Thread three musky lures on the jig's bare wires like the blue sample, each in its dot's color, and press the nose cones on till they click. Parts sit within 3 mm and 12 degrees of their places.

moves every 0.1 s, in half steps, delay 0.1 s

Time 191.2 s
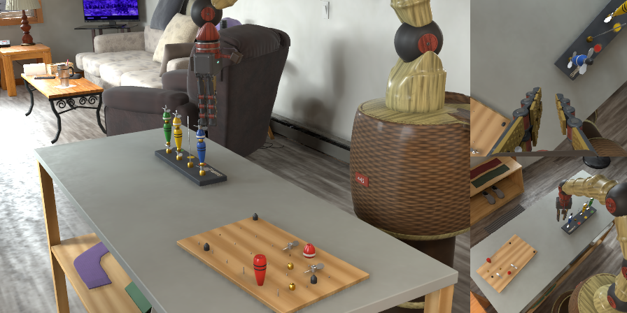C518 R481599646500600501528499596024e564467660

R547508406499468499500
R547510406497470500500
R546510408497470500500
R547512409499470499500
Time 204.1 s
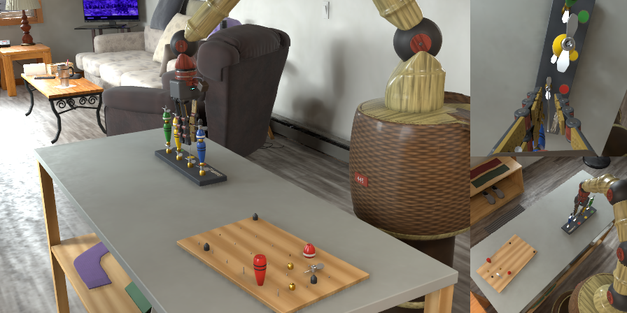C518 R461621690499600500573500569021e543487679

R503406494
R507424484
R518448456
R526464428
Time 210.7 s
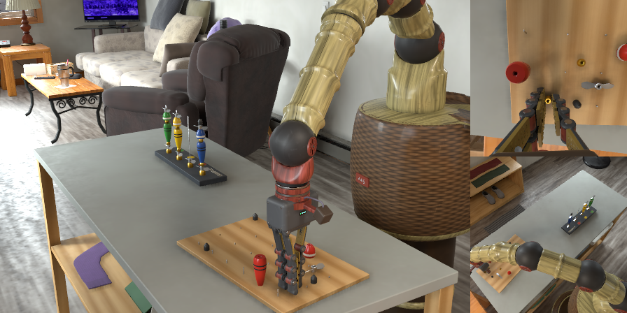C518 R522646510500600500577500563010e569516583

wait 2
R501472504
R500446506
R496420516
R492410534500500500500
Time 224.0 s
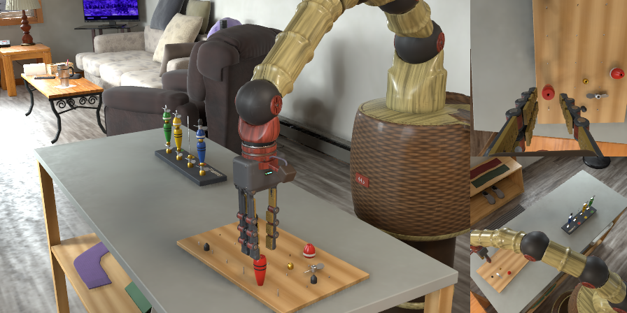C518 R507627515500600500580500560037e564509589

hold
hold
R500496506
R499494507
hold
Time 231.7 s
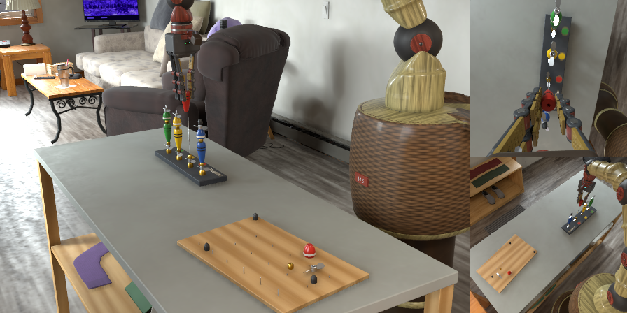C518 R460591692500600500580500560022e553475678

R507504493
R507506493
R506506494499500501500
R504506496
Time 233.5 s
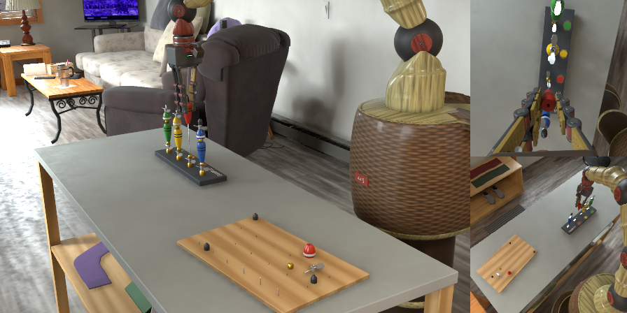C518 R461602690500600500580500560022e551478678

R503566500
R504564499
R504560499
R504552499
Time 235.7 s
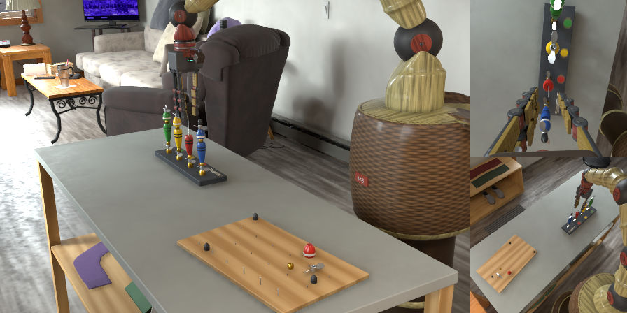C518 R462602689499600500581501559034e551478678

R535478413501510499500
R539492404500512500500
R540502402500512500500
R542506404499512499500
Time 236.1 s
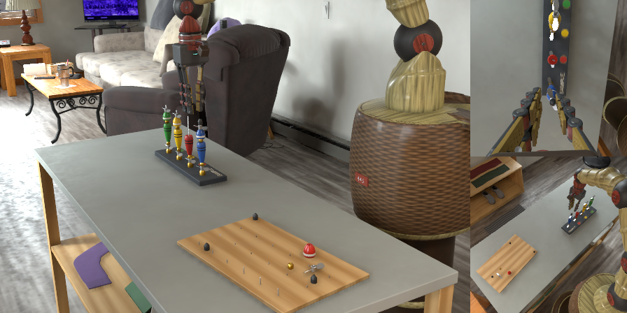C518 R468597672500600501585500552024e557472670

R540510402497512500500
R540512402497512500500
R540516402499512499500
R542518404499512499500
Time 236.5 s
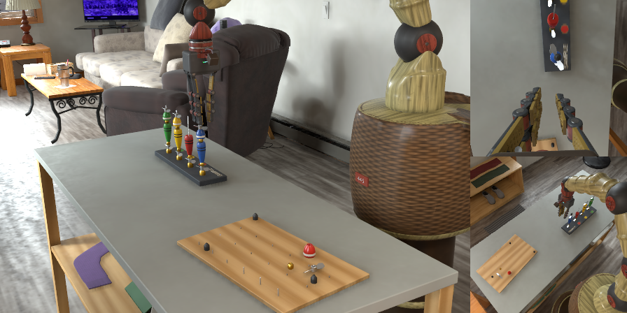C518 R476599651499600500590500544024e562470661

R539516404499512501500
R538518405499510501500
R539520406499510499500
R539522406499512499500
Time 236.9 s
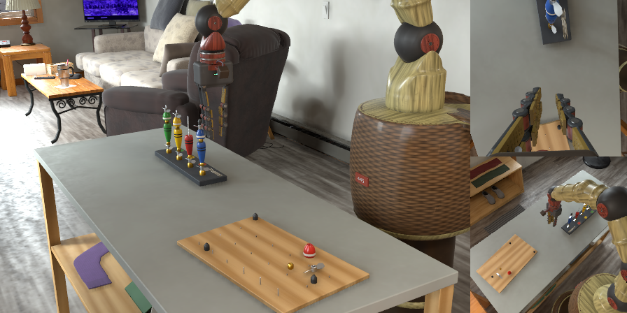C518 R484604630499600501593500537024e564470651

R539522406497512500500
R539522406497512500500
R539522406497512500500
R539522406499512499500
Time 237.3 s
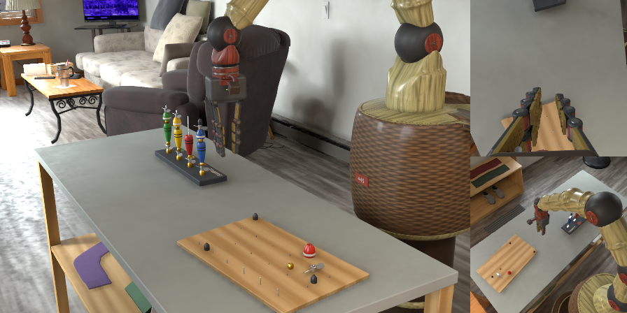C518 R492609609500600501596500528024e565472641

R538524408499512499500
R538524408499512501500
R538524408499512501500
R538524408497512500500
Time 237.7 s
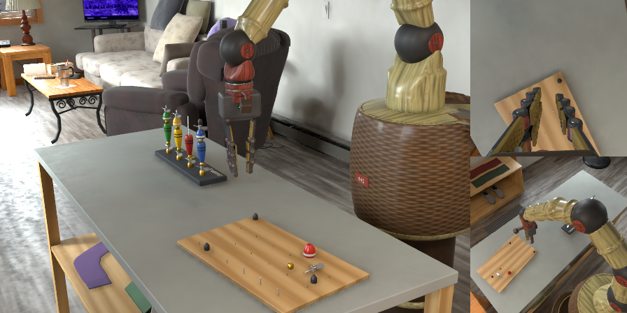C518 R500615588500600501598500519024e566476630

R536524409497512500500
R536524409497512500500
R536526409497510500500
R536526409497510500500
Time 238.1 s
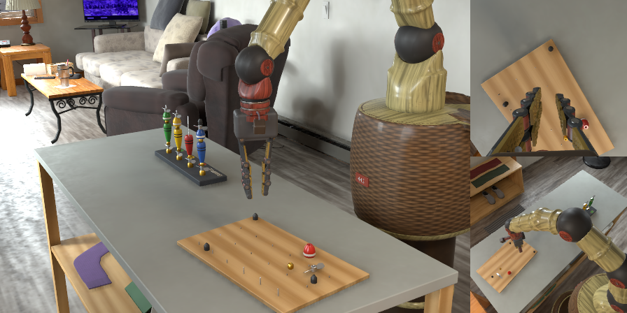C518 R509621568500600501600500510024e567481618

R536528409497512500500
R536528409497512500500
R536530415497512500500
R533528421499510501500
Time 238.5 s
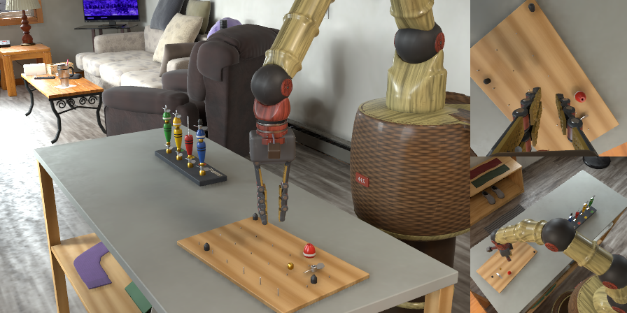C518 R516628547500600501600500501024e569489606

R528526435499508501500
R521524450497508500500
R513520470
R507514484
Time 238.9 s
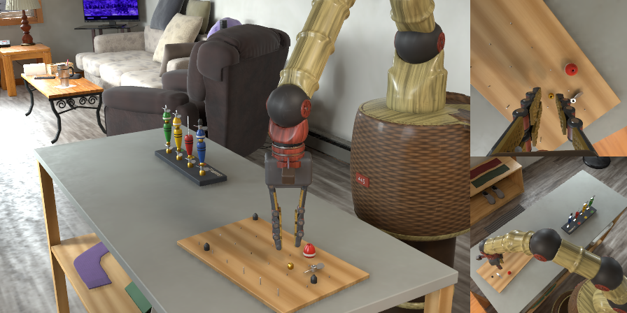C518 R522635532500600501600500494024e571497596

R504506496
hold
hold
hold
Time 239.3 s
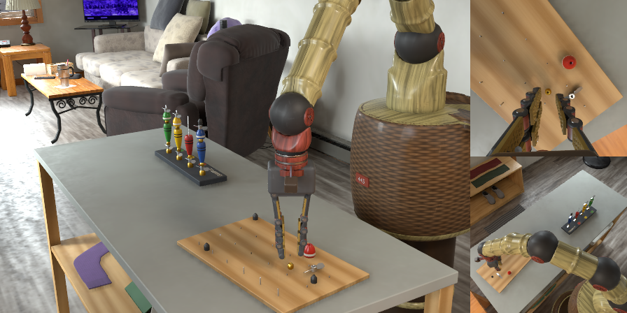C518 R523637530500600500600500494024e571499594

hold
hold
R500496503
R499496507
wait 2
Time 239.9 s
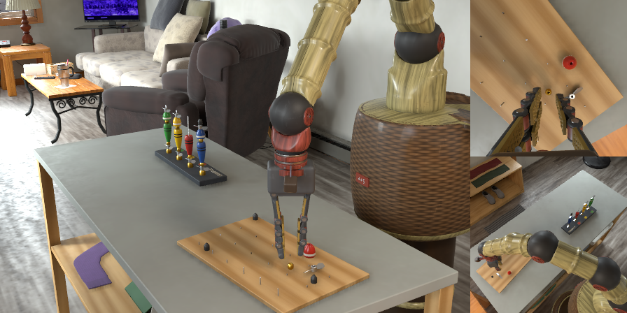C518 R523637530500600500600500494024e571499595

hold
R503516503
R503534503
R503540503
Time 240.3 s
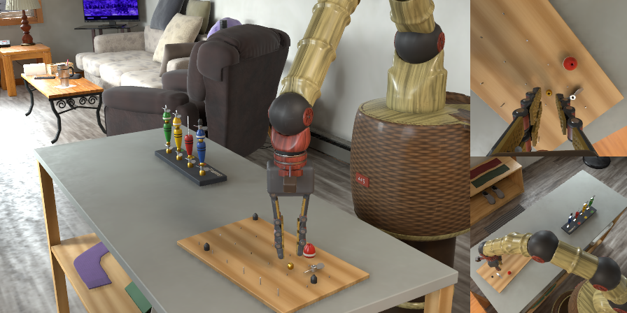C518 R523638530500600500600500494024e570500594

R501528501
R503512503
hold
hold
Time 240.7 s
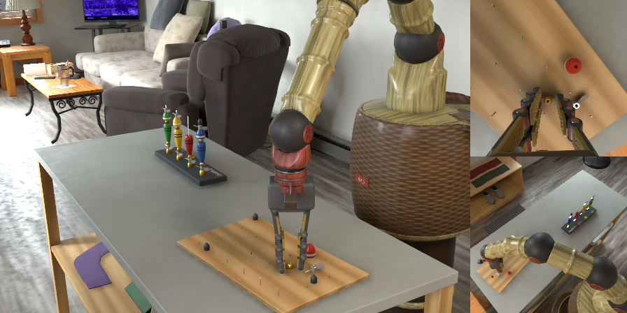C518 R523646530500600500600500494024e569505593

R500496503500500500476
hold
hold
R501496501
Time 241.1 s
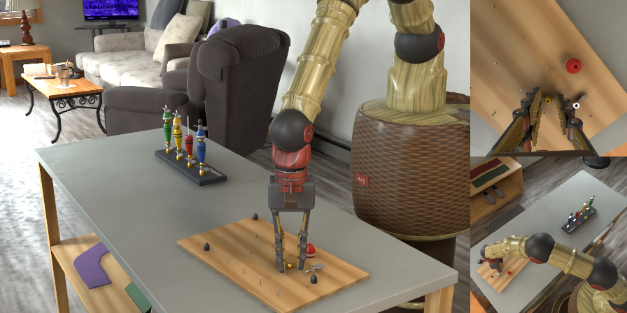C518 R523646530500600500600500494024e569505593

hold
hold
hold
hold
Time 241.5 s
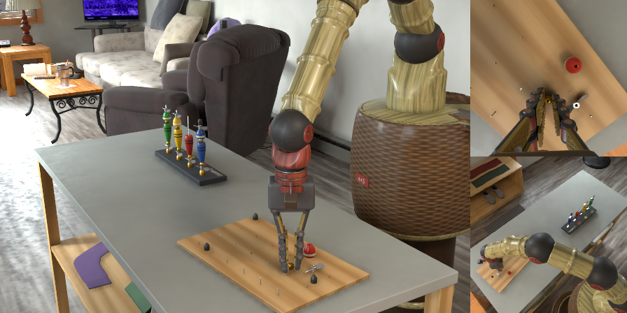C518 R523646530500600500600500494010e569505592

hold
hold
R501472504
R500448508500498500500
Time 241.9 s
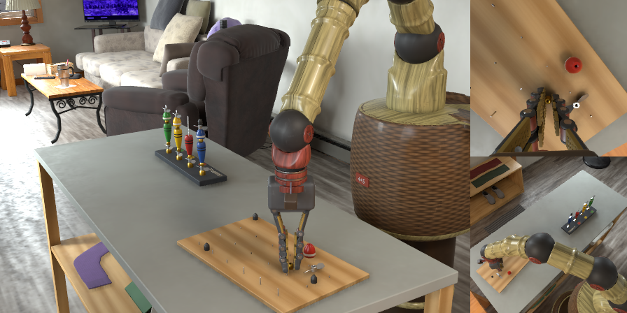C518 R523646530500600500600500494009e569505592

R492426526500494500500
R485422550500490500500
R474424569500488500500
R468436584501488499500
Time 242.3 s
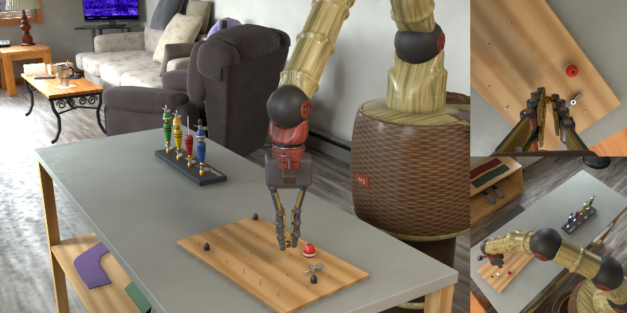C518 R522633535499600499600501498009e571494599

R464448591501488499500
R464454594501488499500
R465460598503488500500
R465462598503488500500
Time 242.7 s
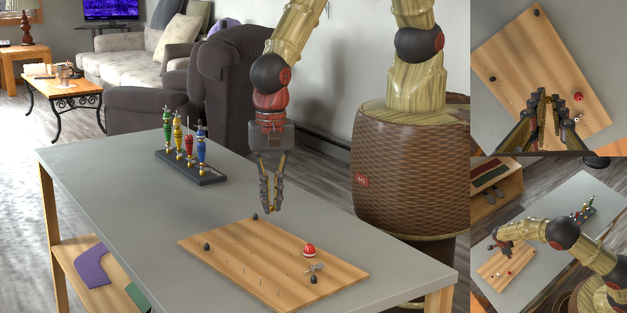C518 R514621554500600499600500507009e570483612

R464466599501488499500
R462468601501488499500
R462470601501488501500
R462472601501488501500
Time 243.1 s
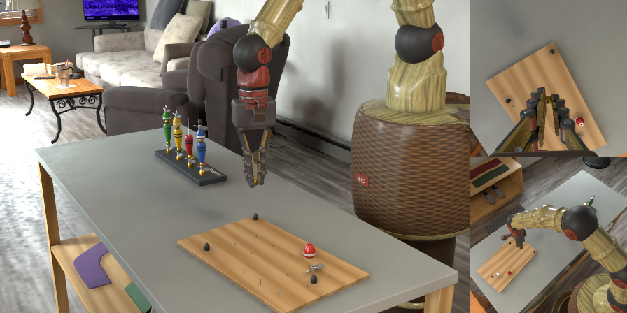C518 R506614575500600499599500516009e569477625

R462474601503488500500
R461476602503488500500
R461476602501488501500
R461476602501488501500
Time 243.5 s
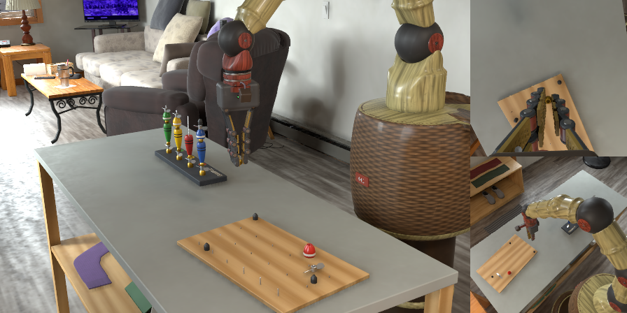C518 R498609596500600499597500525009e567472636

R461476602501488501500
R464480602501488499500
R464480602501488499500
R461480602501488501500
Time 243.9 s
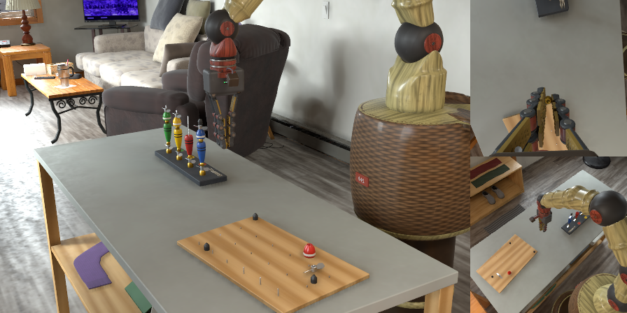C518 R489605618500600499594500534009e566470647

R461480602501490501500
R461480602503490500500
R462482601503488500500
R462484601501488501500
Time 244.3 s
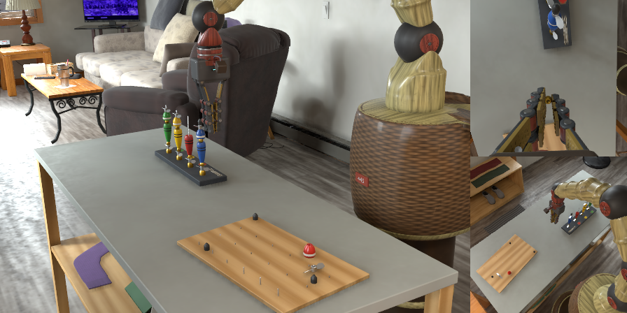C518 R481601640500600499591500541009e563469656

R462484601501488501500
R462484601501488501500
R462488601501488501500
R462488601501488501500
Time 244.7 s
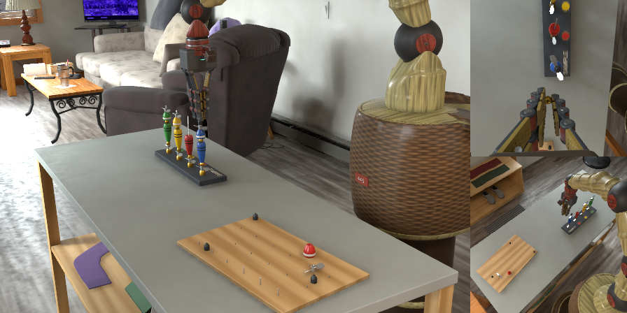C518 R472598662500600499587500550009e559471665

R464490596501488501500
R467496591503490500500
R472502577503492500500
R479506558501492501500
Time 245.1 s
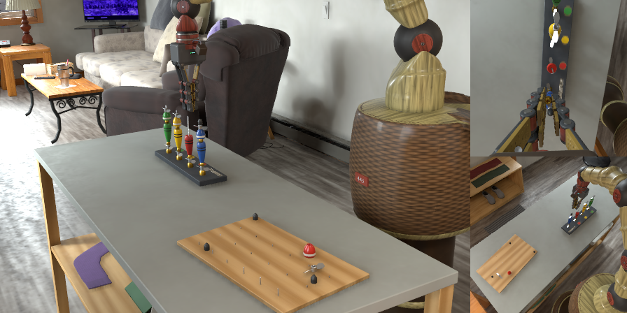C518 R464597683500600499582500557009e554475675

R489510537
R496512518
hold
R503500500
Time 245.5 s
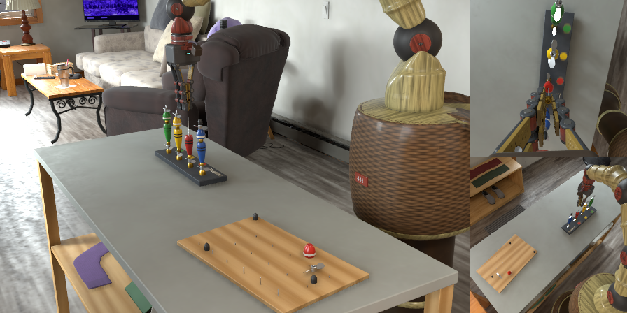C518 R460599692500600499580500560009e550478679

hold
hold
hold
R504498499
R504498496
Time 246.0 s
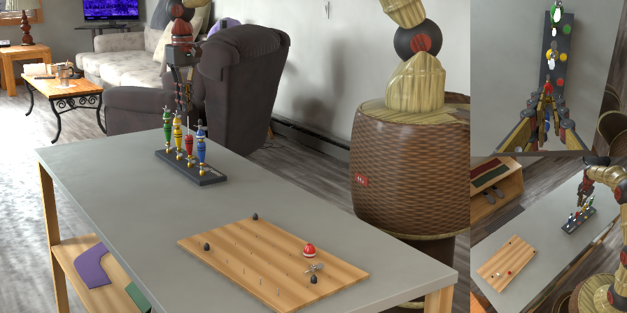C518 R460600693500600500580500560009e550478679

R506496494
hold
hold
hold
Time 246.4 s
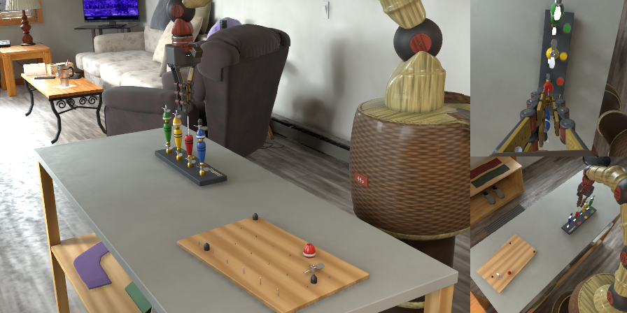C518 R460600692500600500580500560009e550478679

hold
R503500497
R506504494
R508506491
R507504493
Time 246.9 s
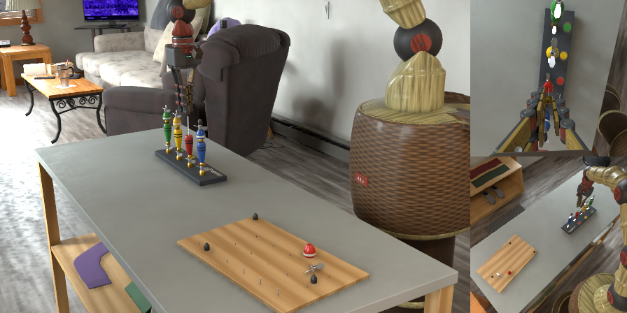C518 R461601691500600500580500560009e550478679

R504504496
R504506499
R504508499
R503508500
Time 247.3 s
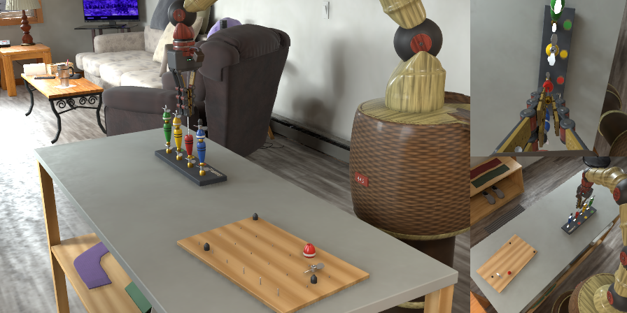C518 R461603691500600500580500560009e550479678

R501506499
hold
hold
hold
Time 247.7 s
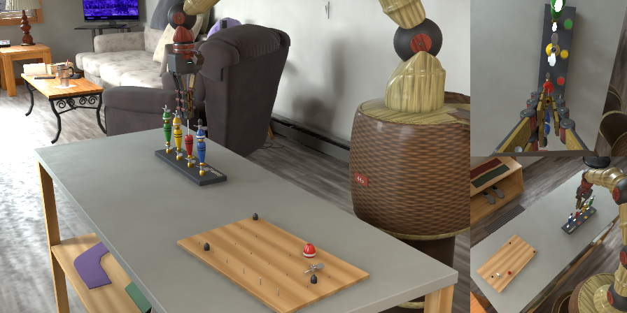C518 R461605691500600500580500560009e549480678

hold
R504514499
R504534499
R503546500
R501546499
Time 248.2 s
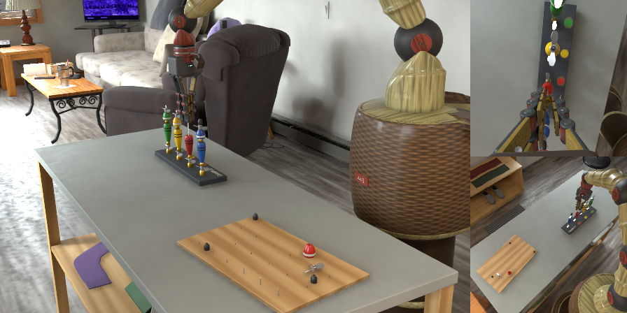C518 R461609691500600500580500560009e548481679

R504538499
R504524499501500501512
R504508499
hold
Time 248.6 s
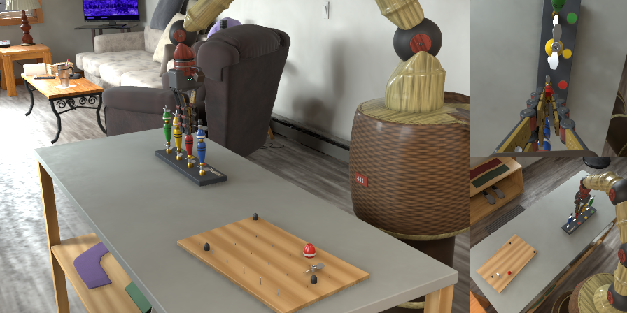C518 R461617691500600500580500560009e545485679

hold
hold
hold
hold
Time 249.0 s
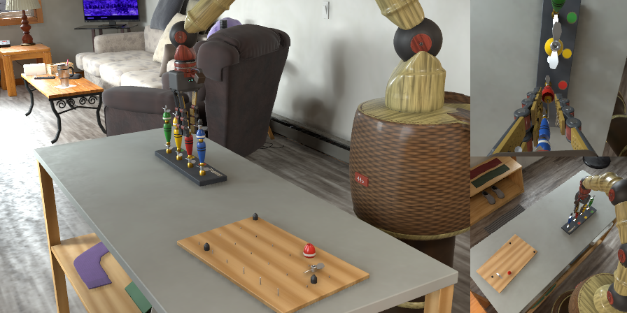C518 R461618691500600500580500560021e544486679

hold
R503474500
R503448500500500500516
R501422499
R506414494
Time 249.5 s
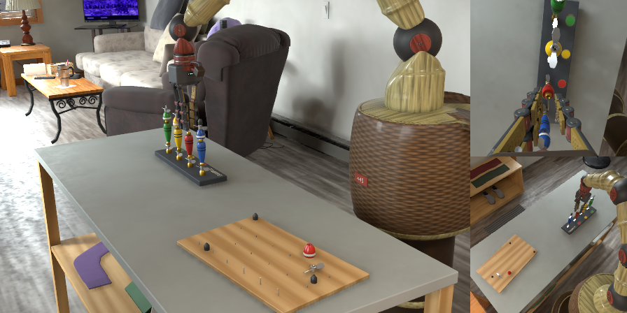C518 R461611691500600500580500560021e546483679

R513424476
R524446453499498499500
R538468428
R547484409500498500500
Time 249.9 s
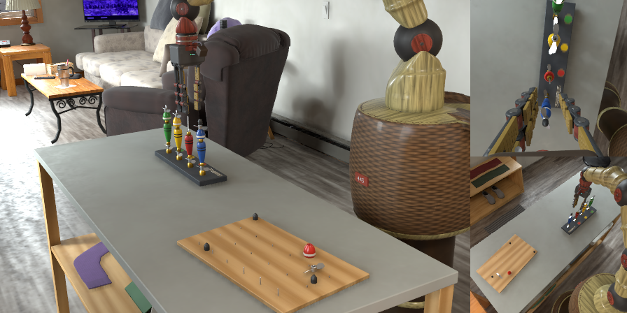C518 R464598684500600500580500560037e553475676

R553498401500496500500
R553506401
R550510403499498499500
R552514405499496499500
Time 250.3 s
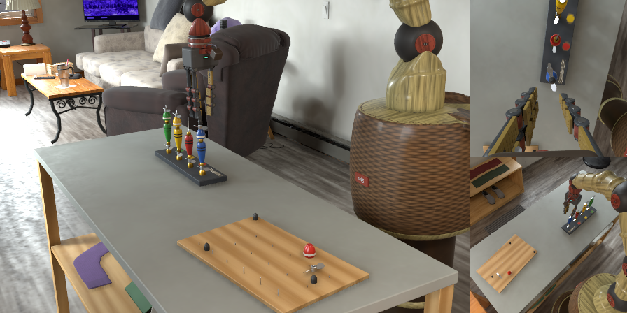C518 R475598663500600500579500562037e561470667

R552518405
R550518403
R550518403500498500500
R550522406500496500500
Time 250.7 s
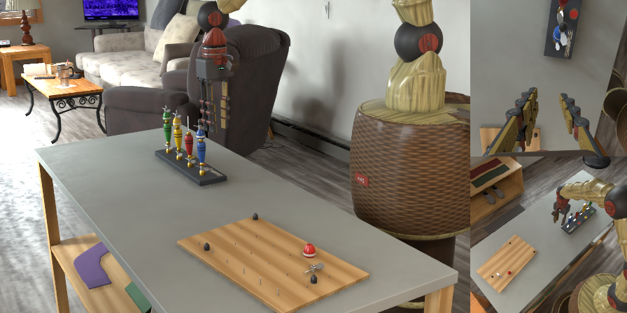C518 R486602642500600501577500563037e566468658

R550522406497496500500
R550522406
R550524406499498499500
R549524408499496499500
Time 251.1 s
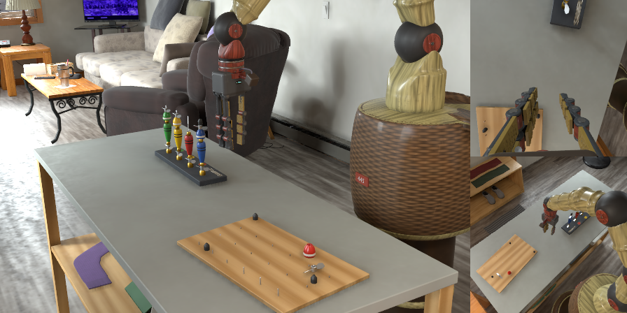C518 R496608621500600501576500565037e569468649

R549526408
R549526408497498500500
R549526408497498500500
R547526409497496500500
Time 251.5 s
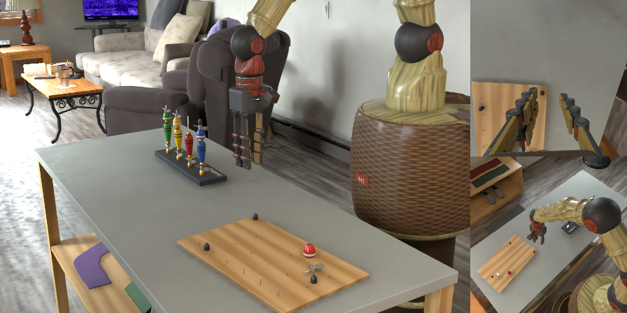C518 R507614600500600501575500567037e571470638

R547526409
R547526409497498500500
R547528409497496500500
R547530409
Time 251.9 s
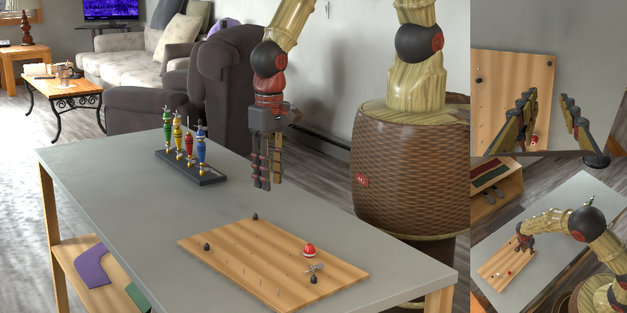C518 R517621580500600501573500568037e573474627

R546530408499498499500
R545530409499498499500
R546532413497496500500
R543532419
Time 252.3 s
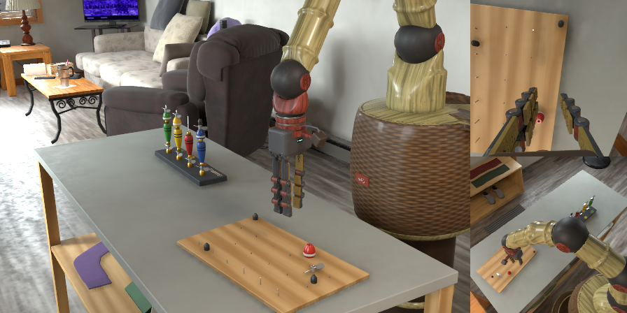C518 R527628560500600501572499570037e574481614

R535528433497498500500
R527526447
R517522466
R508516483
